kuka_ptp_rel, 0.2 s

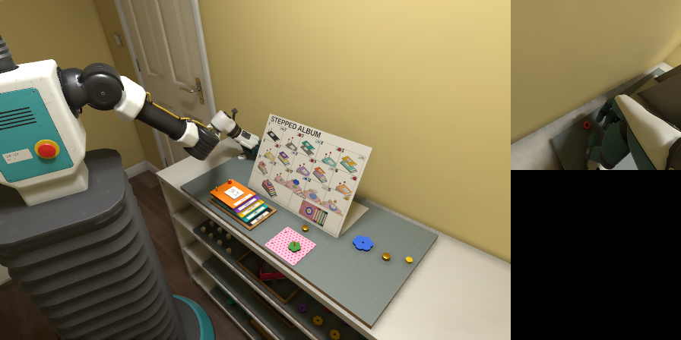R joints 2 43 65 4 -79 128, 294 -686 835, 21 -17 -96, -65 -76 0, 12, tips 17 28 107, 17 66 108, 6 43 74, -10 40 66, -21 39 59. Torso joints 440. Base. Camera -856 -249 1558, 78 -29 -56, -40 -91 -8

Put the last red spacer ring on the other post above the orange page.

PTP_REL {A1 0.32, A2 -0.25, A3 -0.33, A4 -0.30, A5 0.09, A6 -0.10}
GRIP(12.7)
